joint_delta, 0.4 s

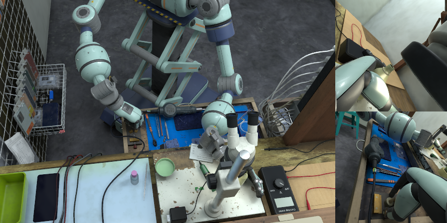R joints 77 -10 -91 48 111 -60 -60, 518 205 26, -1 -1 -100, -31 95 0, 15, tips 15 26 124, 15 68 126, 6 43 74, -10 40 66. L joints 12 34 10 87 -48 -63 160, 545 693 127, 82 56 -8, 56 -83 0, 96, tips 15 12 123, 21 -106 124, 4 -106 125, -12 -107 121. Torso joints 258. Camera 1011 662 1103, -48 -29 -83, -59 80 6

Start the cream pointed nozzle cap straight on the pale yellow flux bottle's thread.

R500500500500499500501492t500505500i500493500m500500500r500500500 L500501500500500500500499t500500500i500500500m500500500r500500500
